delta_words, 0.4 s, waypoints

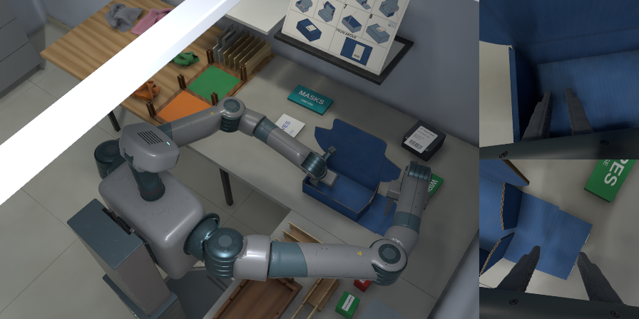R 431 1536 836, -5 100 2, 91 5 -40, 68. L 201 1580 1019, 25 91 32, 79 0 -61, 24. Base. Camera 1598, -7 81 58, 100 8 0

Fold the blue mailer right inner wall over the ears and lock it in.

R right 17 down 13 near 11 cw 13 tipleft 1 L down 8 away 1 tipaway 0 B500500500
